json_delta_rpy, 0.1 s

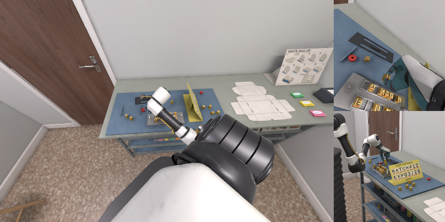R 421 -382 960, 1 0 -100, 72 -70 0, 4, tips 15 32 124, 16 58 125, 7 46 62, -10 43 56, -22 42 51. Base. Head -46 53. Camera 43 -56 1548, 42 -43 -80, -72 -70 0

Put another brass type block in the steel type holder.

{"arm": {"position": {"x": -2.2, "y": -0.1, "z": 0.9}, "rotation": {"roll": 0.0, "pitch": -0.1, "yaw": 0.0}, "grip": 0.00}, "base": {"forward": -16.7, "left": 1.1, "turn_left": 0.9}}
